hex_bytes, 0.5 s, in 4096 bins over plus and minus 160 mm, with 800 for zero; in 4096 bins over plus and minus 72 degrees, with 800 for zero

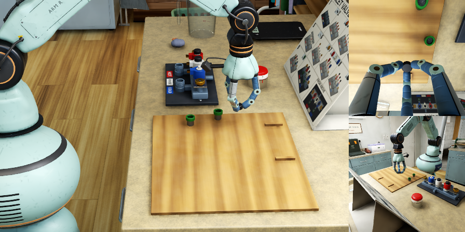R 163 746 1354, 1 100 0, 49 -1 87, 18, tips 0 -18 146, 16 9 146, -13 7 146. Base. Camera 1697, -1 50 87, 100 2 0

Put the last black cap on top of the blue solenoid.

CE7BE05F2800800800FA9800800800800800800800800800800800800
